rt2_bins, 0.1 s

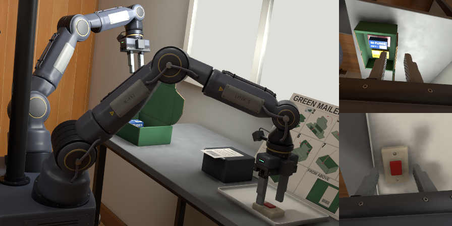R 482 -522 44, 0 0 -100, 100 8 0, 61. L 524 356 219, 1 -35 -94, 99 10 -3, 31. Base. Camera -486 -1507 524, 52 82 -21, 85 -51 13

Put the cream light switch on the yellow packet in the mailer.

0 128 128 124 128 128 128 113 128 128 128 128 128 128 184 128 128 128
